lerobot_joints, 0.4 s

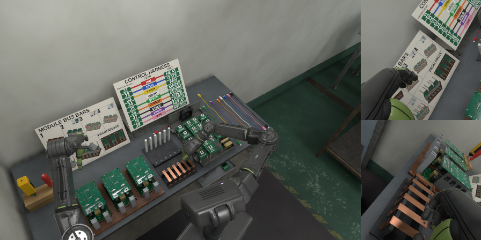R joints 43 90 -57 106 127 -58 -74, 359 -353 79, 3 9 -100, 27 96 9, 12, tips 17 28 106, 17 66 107, 6 43 74, -10 40 66, -21 39 59. L joints 116 19 -93 51 113 -73 -11, 617 74 381, -1 0 -100, -70 71 0, 96, tips 15 22 118, 21 -115 119, 4 -115 120, -13 -116 116, -28 -113 96. Torso joints 404. Base. Camera -29 294 1339, 37 -51 -78, -77 -64 5
{"right_j1.pos": 42.5, "right_j2.pos": 89.7, "right_j3.pos": -56.7, "right_j4.pos": 106.3, "right_j5.pos": 127.1, "right_j6.pos": -57.9, "right_j7.pos": -74.2, "right_grip.pos": 12, "right_thumb_x.pos": 17.1, "right_thumb_y.pos": 28.0, "right_thumb_z.pos": 106.1, "right_index_x.pos": 17.4, "right_index_y.pos": 66.1, "right_index_z.pos": 107.4, "right_middle_x.pos": 6.3, "right_middle_y.pos": 43.3, "right_middle_z.pos": 74.4, "right_ring_x.pos": -9.7, "right_ring_y.pos": 40.1, "right_ring_z.pos": 66.0, "right_little_x.pos": -21.2, "right_little_y.pos": 38.9, "right_little_z.pos": 59.5, "left_j1.pos": 116.0, "left_j2.pos": 18.6, "left_j3.pos": -93.1, "left_j4.pos": 51.1, "left_j5.pos": 113.5, "left_j6.pos": -73.1, "left_j7.pos": -10.8, "left_grip.pos": 100, "left_thumb_x.pos": 14.8, "left_thumb_y.pos": 21.7, "left_thumb_z.pos": 118.2, "left_index_x.pos": 20.5, "left_index_y.pos": -114.7, "left_index_z.pos": 118.8, "left_middle_x.pos": 3.8, "left_middle_y.pos": -115.4, "left_middle_z.pos": 119.9, "left_ring_x.pos": -12.6, "left_ring_y.pos": -116.0, "left_ring_z.pos": 116.5, "left_little_x.pos": -28.1, "left_little_y.pos": -112.8, "left_little_z.pos": 96.1, "t1.pos": 403.7, "forward.pos": 0.0, "left.pos": 0.0, "turn_left.pos": 0.0}

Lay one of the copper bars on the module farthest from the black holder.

{"right_j1.pos": 42.3, "right_j2.pos": 89.8, "right_j3.pos": -56.9, "right_j4.pos": 106.4, "right_j5.pos": 127.2, "right_j6.pos": -57.6, "right_j7.pos": -74.5, "right_grip.pos": 12, "right_thumb_x.pos": 17.0, "right_thumb_y.pos": 28.2, "right_thumb_z.pos": 106.0, "right_index_x.pos": 17.2, "right_index_y.pos": 66.2, "right_index_z.pos": 107.4, "right_middle_x.pos": 6.3, "right_middle_y.pos": 43.8, "right_middle_z.pos": 74.3, "right_ring_x.pos": -9.8, "right_ring_y.pos": 40.8, "right_ring_z.pos": 66.2, "right_little_x.pos": -20.7, "right_little_y.pos": 38.8, "right_little_z.pos": 58.7, "left_j1.pos": 115.8, "left_j2.pos": 18.6, "left_j3.pos": -93.1, "left_j4.pos": 51.0, "left_j5.pos": 113.4, "left_j6.pos": -73.1, "left_j7.pos": -10.9, "left_grip.pos": 100, "left_thumb_x.pos": 14.8, "left_thumb_y.pos": 21.6, "left_thumb_z.pos": 118.2, "left_index_x.pos": 20.5, "left_index_y.pos": -114.8, "left_index_z.pos": 118.8, "left_middle_x.pos": 3.8, "left_middle_y.pos": -115.1, "left_middle_z.pos": 120.5, "left_ring_x.pos": -12.6, "left_ring_y.pos": -116.2, "left_ring_z.pos": 116.4, "left_little_x.pos": -28.1, "left_little_y.pos": -113.0, "left_little_z.pos": 96.4, "t1.pos": 403.7, "forward.pos": 0.0, "left.pos": 0.0, "turn_left.pos": 0.0}
